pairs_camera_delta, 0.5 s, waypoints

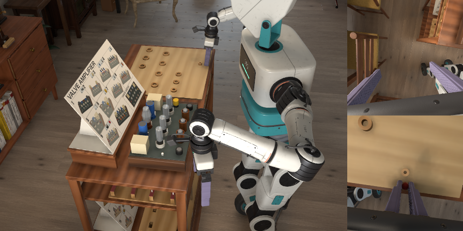R 180 -289 2189, -6 75 66, 18 -65 74, 17. L 86 215 1259, 4 76 65, -13 -64 76, 128. Base. Camera 1233, -4 -76 -65

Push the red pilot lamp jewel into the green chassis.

R: position x=-6 y=-14 z=-27 rotation rx=+0.0 ry=-0.2 rz=-0.1 grip=-17 | base forward=+0 left=+0 turn_left=+0.0
